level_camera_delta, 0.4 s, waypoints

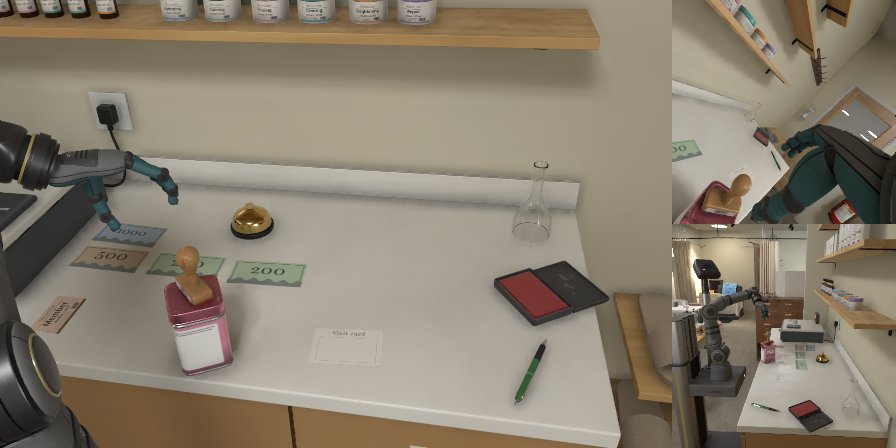R -258 407 673, 36 92 14, 91 -38 17, 70, tips 12 -2 104, 18 81 106, 3 81 105. Camera 674, -2 55 84, 100 4 0

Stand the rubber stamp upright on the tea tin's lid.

R498494500500499500499t500500500i500499500m500500500
